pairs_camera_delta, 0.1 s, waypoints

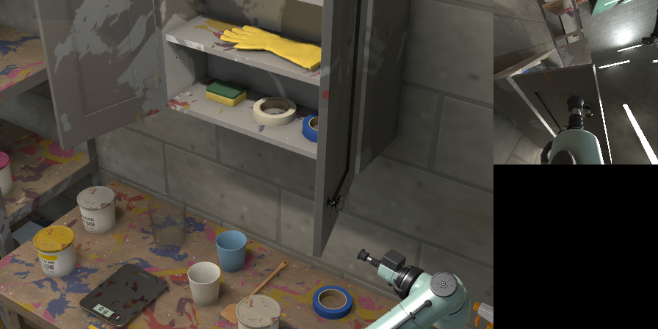R 228 179 1523, -74 -42 52, -67 39 -64, 40. Camera 2448, -2 -83 -56

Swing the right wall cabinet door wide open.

position x=+37 y=+17 z=-14 rotation rx=+1.6 ry=+3.4 rz=+4.4
